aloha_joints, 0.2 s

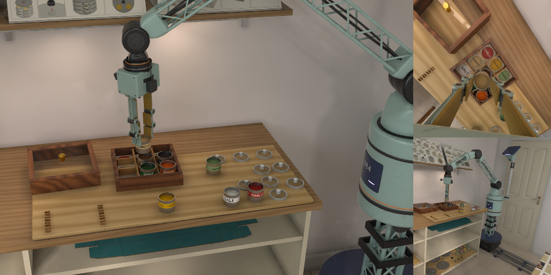R joints 8 49 76 0 57 39, 941 -125 162, -3 1 -100, -73 -68 2, 50. Torso joints 158. Camera 1190 1565 1066, -24 -85 -47, -97 26 2
[0.138, 0.850, 1.328, 0.004, 0.995, 0.679, 0.28, 0.158]

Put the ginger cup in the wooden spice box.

[0.142, 0.918, 1.194, 0.001, 1.028, 0.678, 0.23, 0.158]
